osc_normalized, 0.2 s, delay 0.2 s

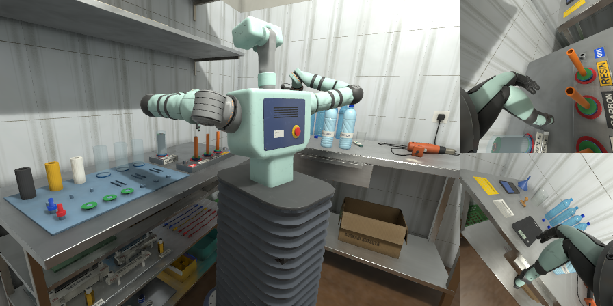R 270 -506 313, 0 0 -100, 50 -87 1, 81, tips 13 -10 103, 18 89 104, 3 90 105. L 548 -13 195, 1 -1 -100, -89 46 -2, 56, tips 13 -4 105, 20 -73 106, 6 -74 106. Base. Camera -540 632 393, 75 -61 -26, -62 -78 3

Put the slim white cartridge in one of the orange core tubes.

[0.000, 0.000, 0.000, 0.000, 0.000, 0.000, -1.00, 0.000, 0.000, 0.000, 0.000, 0.000, 0.000, 0.000, 0.000, 0.000, -0.007, 0.291, -0.010, 0.011, 0.001, 0.070, -0.39, 0.000, 0.000, 0.000, 0.000, 0.000, 0.000, 0.000, 0.000, 0.000, 0.000, 0.000, 0.000]
